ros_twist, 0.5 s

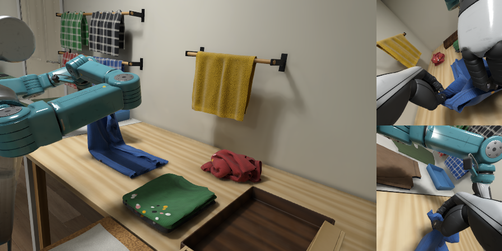R 513 96 172, 0 0 -100, 76 65 0, 2, tips 16 42 122, 20 59 124, 4 60 124. L 647 86 173, 4 -12 -99, -31 94 -13, 0, tips 17 -43 122, 21 -57 125, 4 -55 124. Base. Camera -78 -877 462, 77 57 -28, 61 -79 8

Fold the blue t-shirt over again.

right_twist: {linear: {x: -0.004, y: -0.117, z: 0.021}, angular: {x: 0.00, y: 0.00, z: 0.00}}
right_gripper: {position: 0.000}
right_thumb: {thumb_x: 0.000, thumb_y: 0.000, thumb_z: 0.000}
right_index: {index_x: 0.000, index_y: 0.000, index_z: 0.000}
right_middle: {middle_x: 0.000, middle_y: 0.000, middle_z: 0.000}
left_twist: {linear: {x: -0.001, y: -0.113, z: 0.022}, angular: {x: -0.07, y: -0.03, z: 0.00}}
left_gripper: {position: 0.000}
left_thumb: {thumb_x: 0.000, thumb_y: 0.000, thumb_z: 0.000}
left_index: {index_x: 0.000, index_y: 0.000, index_z: 0.000}
left_middle: {middle_x: 0.000, middle_y: 0.000, middle_z: 0.000}
cmd_vel: {linear: {x: 0.000, y: 0.000}, angular: {z: 0.000}}
